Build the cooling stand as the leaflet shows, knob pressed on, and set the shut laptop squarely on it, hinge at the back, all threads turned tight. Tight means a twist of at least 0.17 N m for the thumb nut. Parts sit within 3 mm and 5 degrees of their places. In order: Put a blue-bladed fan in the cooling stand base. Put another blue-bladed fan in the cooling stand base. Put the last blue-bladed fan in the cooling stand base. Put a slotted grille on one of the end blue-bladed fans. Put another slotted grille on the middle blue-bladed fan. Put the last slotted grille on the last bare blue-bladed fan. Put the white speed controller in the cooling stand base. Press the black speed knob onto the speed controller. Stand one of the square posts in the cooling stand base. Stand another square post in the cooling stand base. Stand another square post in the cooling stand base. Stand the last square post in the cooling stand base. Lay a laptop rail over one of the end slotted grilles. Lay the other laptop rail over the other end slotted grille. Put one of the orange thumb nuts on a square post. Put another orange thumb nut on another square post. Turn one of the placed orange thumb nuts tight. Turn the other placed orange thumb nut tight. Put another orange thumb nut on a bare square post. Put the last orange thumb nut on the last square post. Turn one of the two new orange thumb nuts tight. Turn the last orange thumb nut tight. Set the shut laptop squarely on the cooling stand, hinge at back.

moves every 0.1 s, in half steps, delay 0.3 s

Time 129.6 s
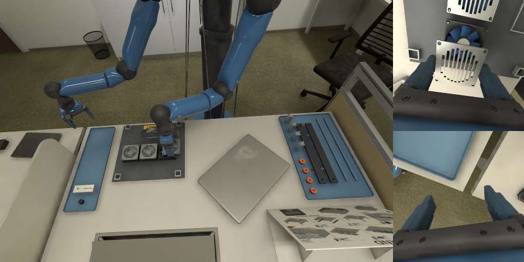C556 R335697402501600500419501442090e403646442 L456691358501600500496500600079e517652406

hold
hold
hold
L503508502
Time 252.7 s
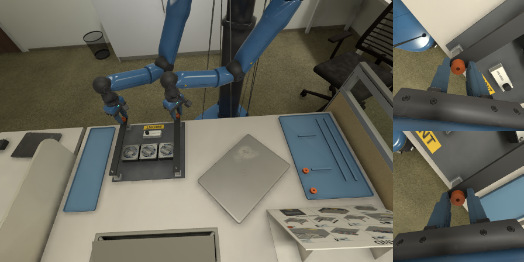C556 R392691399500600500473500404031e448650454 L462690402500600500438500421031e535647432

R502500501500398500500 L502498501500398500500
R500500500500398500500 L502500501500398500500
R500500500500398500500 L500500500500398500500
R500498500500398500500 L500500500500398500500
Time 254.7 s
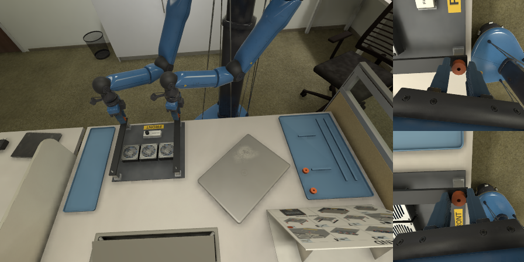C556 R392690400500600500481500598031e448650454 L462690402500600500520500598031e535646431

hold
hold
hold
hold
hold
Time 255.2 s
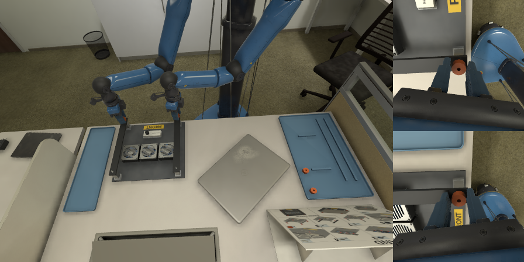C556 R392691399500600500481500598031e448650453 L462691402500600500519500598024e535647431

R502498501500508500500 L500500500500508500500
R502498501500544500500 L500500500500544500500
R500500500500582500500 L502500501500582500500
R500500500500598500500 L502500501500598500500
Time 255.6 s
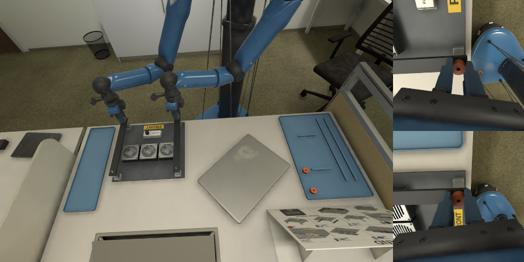C556 R392691400500600500482500598022e448650453 L462691402500600500520500598022e535646431

R500498500500602500500 L500500500500602500500
R500498500500602500500 L500500500500602500500
R500498500500602500500 L500500500500602500500
R501498498500602500500 L500500500500602500500
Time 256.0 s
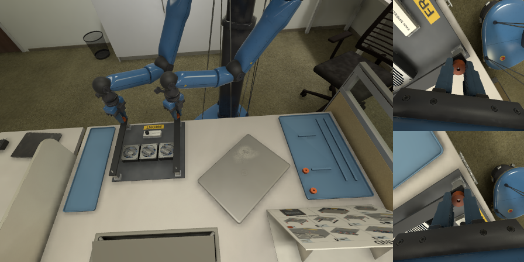C556 R392691400500600500542500591022e448650454 L462691402500600500573500568022e535647432

R501498498500602500500 L500500500500602500500
R501498498499602502500 L501500498500602500500
R500498500499602502500 L501500498500602500500
R500500500497602501500 L500500500498602499500
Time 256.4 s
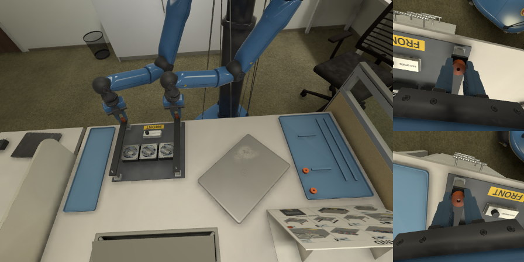C556 R392691400500600501594500534022e448650454 L462691403500600500600500496022e535647432

R498500499498602499500 L500500500498602499500
R498498499500602500500 L501500498500602500500
R499498497499602502500 L501500498500602500500
R499500497499602502500 L500500500497604501500
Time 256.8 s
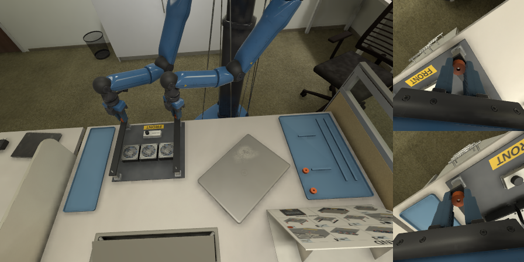C556 R392691400500600500591500458022e448650454 L462691403500600500568500427022e535647432

R498500499499602502500 L500500500497604501500
R498500499499604502500 L498500499500602500500
R498498499499604502500 L498500499500602500500
R498498499499602502500 L498500499499602502500
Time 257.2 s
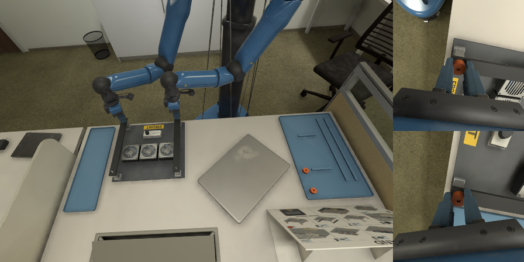C556 R392691400501600500534500406022e447650453 L462691403500600500495500400022e535647432

R498500499499602502500 L498498499499602502500
R500500500499602502500 L498498499499602502500
R500498500499602502500 L498500499499602502500
R499498502500602500500 L498500499499602502500
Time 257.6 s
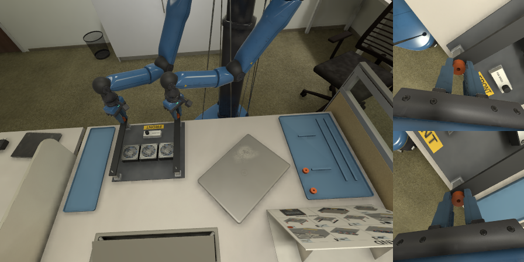C556 R392691400501600500457500410022e448650454 L462691402500600500426500433022e535647431

R497500501500602500500 L500500500499602502500
R498500499502602501500 L500500500499602502500
R500498500502602501500 L500498500499602502500
R499498502501602503500 L500500500500602500500
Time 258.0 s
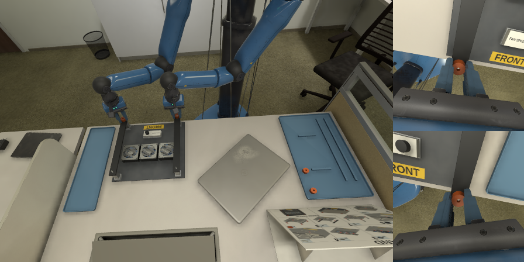C556 R392691400501600500406501467022e448650454 L462691402500600500400500505022e535646431

R499500502499596502500 L499500502500596500500
R500500500500558500500 L499500502500558500500
R500498500502518501500 L500498500502520501500
hold
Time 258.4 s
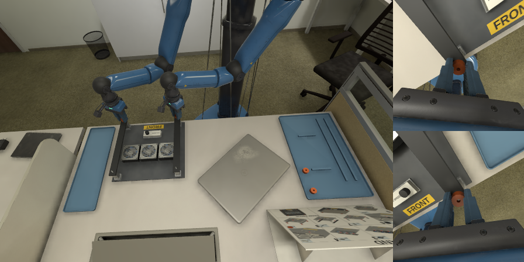C556 R392691399500600500410500543022e448650454 L462691402500600500433500574022e535647431

hold
hold
hold
hold
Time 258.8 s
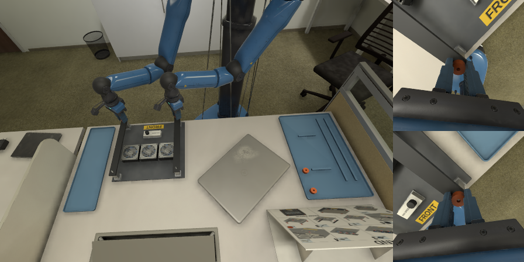C556 R392691399500600500418500557022e448650454 L462691402500600501446500584022e535647431

L501498503
hold
hold
R499498502500502500510 L499498502500500500510
R499498502500502500509 L499498502500500500509
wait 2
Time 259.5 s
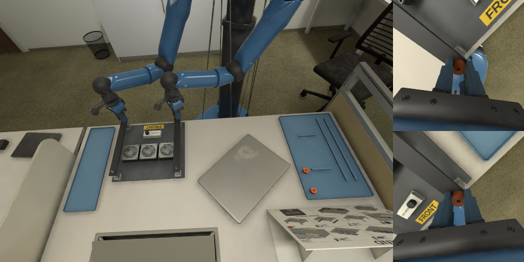C556 R392691399500600500418500557022e448650454 L462691402500600500446500584022e535647431

R502500501500492500500 L502498501500492500500
R503500499500456500500 L503500499500456500500
R501500498500418500500 L500500500500418500500
R500500500500400500500 L500500500500402500500
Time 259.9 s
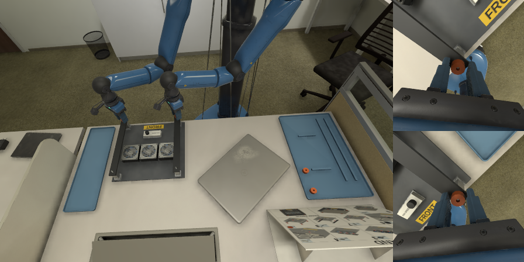C556 R391691400500600500418500558031e447650454 L462690403500600500446500584031e535647432

R500500500500398500500 L500500500500398500500
R500500500500398500500 L500500500500398500500
R500498500498398499500 L500498500500398500500
R502498501498398499500 L500498500500398500500
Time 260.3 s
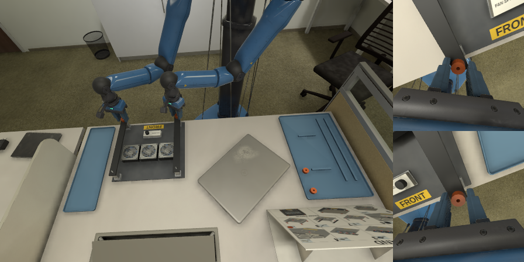C556 R392691399500600500400500508031e448650454 L462690403500600500411500546031e535647432

R502500501500398500500 L500500500500398500500
R500500500500398500500 L502500501500398500500
R500500500500398500500 L502500501500398500500
R500500500500398500500 L500498500500398500500
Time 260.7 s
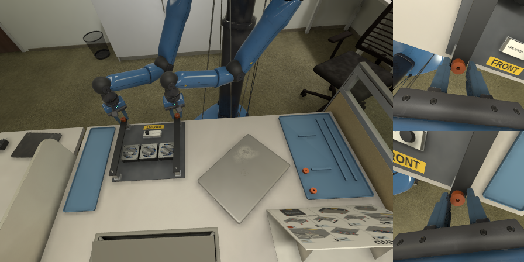C556 R392691399500600500424500435031e448650454 L462690402500600500405500469031e535647431

R500498500500398500500 L500498500500398500500
R500498500500398500500 L500500500500398500500
R500500500500398500500 L500500500500398500500
R502500501500398500500 L500500500500398500500
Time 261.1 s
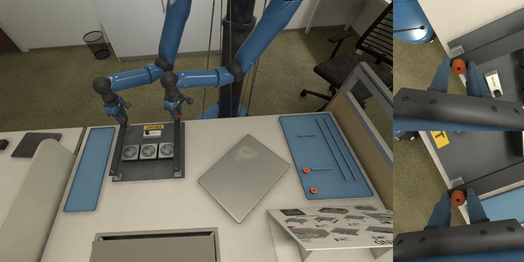C556 R392691399500600500492500400031e448650454 L462690403500600500455500411031e535647432

R502498501500398500500 L500498500500398500500
R500498500500398500500 L502498501500398500500
R500500500500398500500 L502500501500398500500
R499500502500398500500 L500500500500398500500
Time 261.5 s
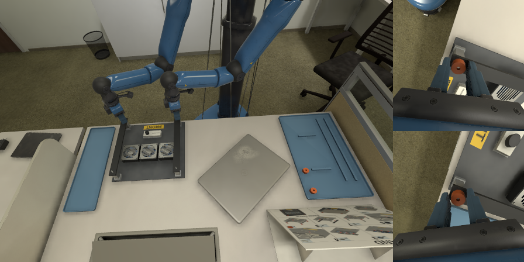C556 R392691399500600500565500424031e448650454 L462691402500600500532500405031e535647432

R499500502500398500500 L500500500500398500500
R500498500500400500500 L500500500500398500500
R500498500500398500500 L500500500500398500500
R500500500500398500500 L500498500500400500500
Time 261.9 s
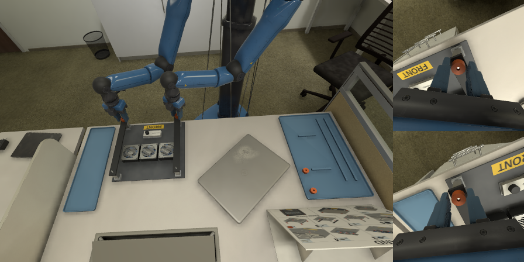C556 R392691400500600500600500493031e448650454 L462691403500600500590500456031e535647432

R500500500500398500500 L502498501500398500500
R500498500500398500500 L500500500500398500500
R502498501500398500500 L500500500500398500500
R502500501500398500500 L500500500499398502500
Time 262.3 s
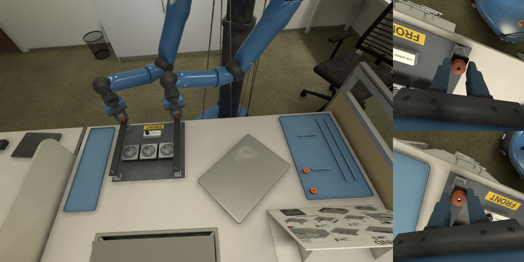C556 R392691400500600500576500565031e448650454 L462690402501600500595499532031e534646432

R500500500500406500500 L502500501499406502500
R500500500500442500500 L502500501500442500500
R500500500500480500500 L500498500500480500500
hold
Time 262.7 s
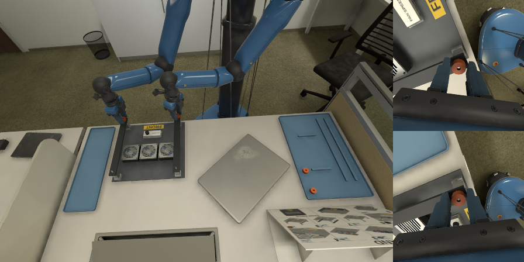C556 R392691400500600500507500600031e448650454 L462691402500600500544500590031e535647431

hold
R500498500500500500469 L500500500500500500469
hold
hold
hold
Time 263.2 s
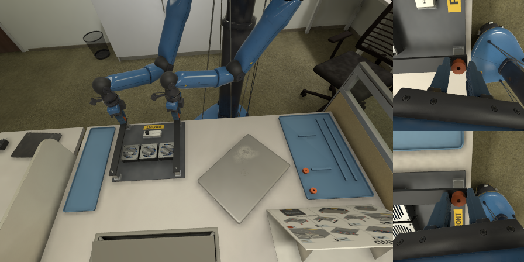C556 R392691400500600500481500598031e448650454 L462690402500600500519500598031e535647432

hold
hold
R502500501500508500500 L499498502500508500500
R502500501499544502500 L499498502500544500500
R500500500500582500500 L500500500500584500500
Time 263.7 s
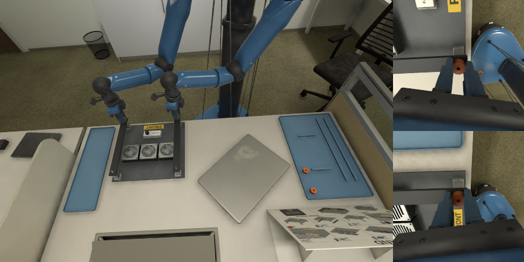C556 R392691400500600501481500598022e448650453 L462691402500600500519500598022e535647431

R500500500500598500500 L500500500500600500500
R500500500500602500500 L500498500500602500500
R501500498500602500500 L500498500500602500500
R501500498500604500500 L500500500500602500500
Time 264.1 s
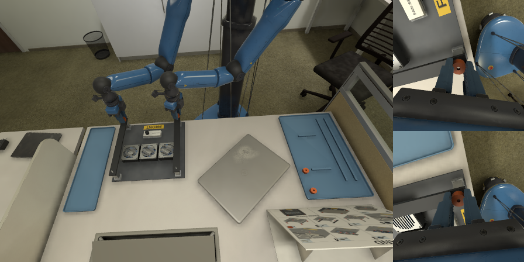C556 R392691400500600500514500599022e448650454 L462691402500600500551500586022e535647432

R501500498499602502500 L500500500500602500500
R500500500499602502500 L500500500500602500500
R498500499497602501500 L500500500500602500500
R498500499497602501500 L500498500500602500500
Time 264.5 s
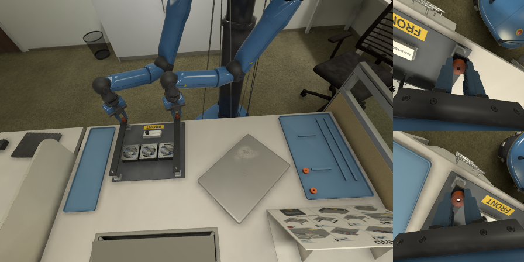C556 R392691400500600501580499560022e448650453 L462691403500600500597500525022e535647432

R499500497500602500500 L500498500500602500500
R499500497500602500500 L500500500500602500500
R498500499499604502500 L500500500498602499500
R498500499499604502500 L500498500498602499500
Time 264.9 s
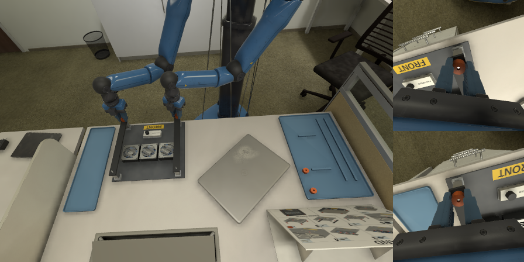C556 R392691400500600500599500486022e448650454 L462691403500600500586500449022e535647432

R498500499499602502500 L500498500500602500500
R498500499499602502500 L500500500500602500500
R498500499499602502500 L500500500500602500500
R497500501499602502500 L500500500500602500500
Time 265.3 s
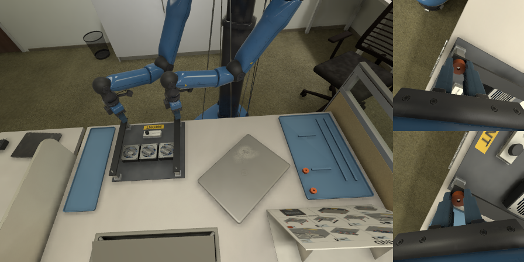C556 R392691400501600501559500420022e448650453 L462691403500600500525500403022e535647432

R497500501499602502500 L500500500500602500500
R497500501499602502500 L500498500500602500500
R497500501501602503500 L500498500500602500500
R499500502502602501500 L500500500499602502500
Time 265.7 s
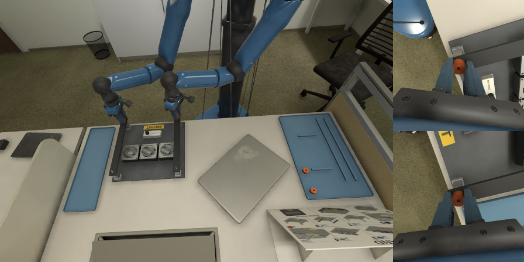C556 R392691400501600500485500401022e448650454 L462691403500600500449500414022e535647432

R499500502500604500500 L500500500499604502500
R499500502499602502500 L500500500500602500500
R500500500502602501500 L500500500500602500500
R500500500502602501500 L500500500500602500500
